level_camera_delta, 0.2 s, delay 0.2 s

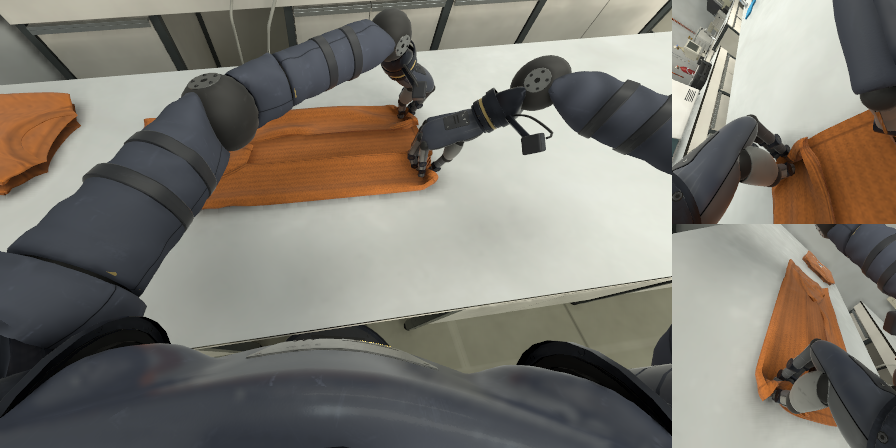R 188 428 359, -7 100 0, -100 -7 7, 3, tips 14 34 126, 22 50 126, 4 53 126, -12 51 122, -28 53 109. L 173 428 540, -10 98 16, -93 -3 -38, 2, tips 14 -37 126, 22 -52 126, 4 -54 126, -13 -49 122, -28 -52 109. Base. Head 3 62. Camera 445, 0 88 47, 100 0 0

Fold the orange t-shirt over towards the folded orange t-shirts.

R499504500500500500497t502522492i498490496m501493497r500496500l500495500 L497502501500500500498t502478493i499511496m500508497r500502500l500502500 B500500500 E501499
